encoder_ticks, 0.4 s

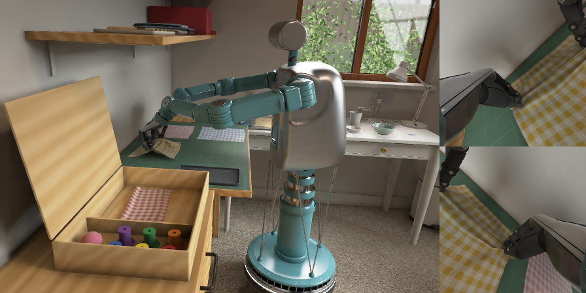R joints 88 13 -86 60 48 -62 57, 695 -83 44, 0 0 -100, 100 -1 0, 0, tips 15 38 125, 24 50 125, 5 49 125. L joints 85 16 -80 61 46 -62 51, 698 106 44, 0 0 -100, -100 1 0, 0, tips 16 -40 126, 24 -46 124, 8 -50 126. Torso joints 237. Base. Camera 317 1465 532, 5 -94 -32, -100 -7 4
3051,2197,1068,2734,2594,1346,2701,0,15,38,125,24,50,125,5,49,125,3015,2231,1142,2747,2570,1343,2629,0,16,-40,126,24,-46,124,8,-50,126,237,0,0,2048

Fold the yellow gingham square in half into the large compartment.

3071,2201,1059,2743,2614,1336,2702,0,17,58,118,21,39,122,6,43,122,3026,2235,1149,2757,2578,1326,2624,0,17,-63,118,21,-39,122,5,-40,121,238,0,0,2048
